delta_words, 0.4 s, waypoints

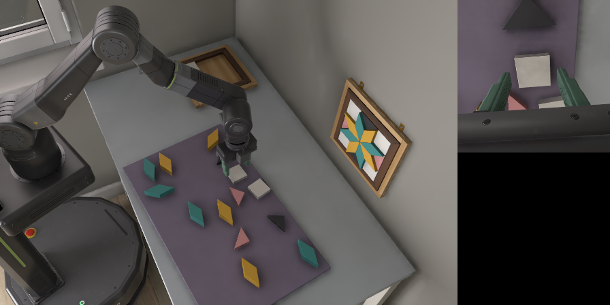R 20 1117 788, 0 100 1, 86 0 51, 60. Base. Camera 1169, 0 80 60, 100 0 0

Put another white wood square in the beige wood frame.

R down 21 near 2 tipaway 0 B500500500
